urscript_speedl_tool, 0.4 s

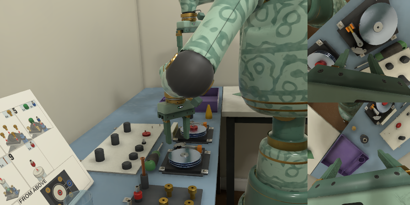R 153 85 1188, -1 100 -3, -75 -2 -66, 110. L 53 331 799, 0 100 0, -88 0 -47, 57. Base. Camera 380, -2 25 97, 100 7 0

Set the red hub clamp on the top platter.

speedl(in_tool([0.000, 0.000, 0.000, 0.00, 0.00, 0.00]), a=5) # right
rq_move(0) # right
speedl(in_tool([-0.199, 0.023, -0.031, 0.00, 0.00, 0.78]), a=5) # left
rq_move(122) # left
set_base([0.000, 0.000, 0.000])
